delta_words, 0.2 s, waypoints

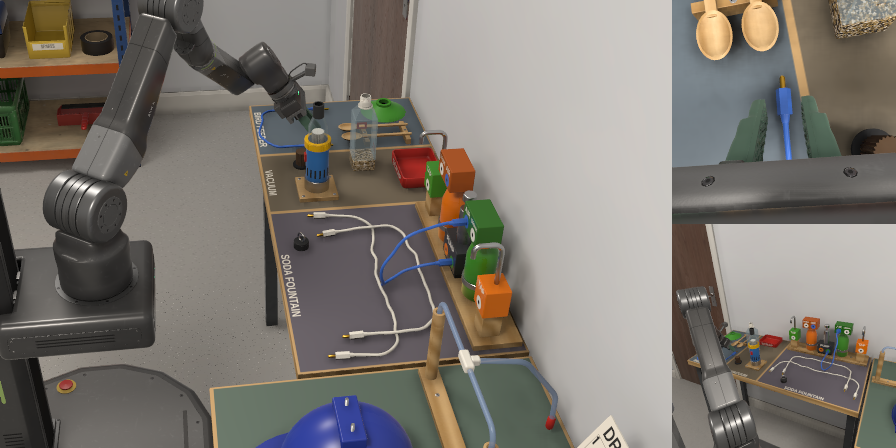R -12 1157 1942, 58 81 3, 6 -1 -100, 28. Base. Camera 1209, 2 60 80, 100 -3 0

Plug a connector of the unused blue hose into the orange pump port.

R right 12 down 25 away 1 tipaway 0 B500500500
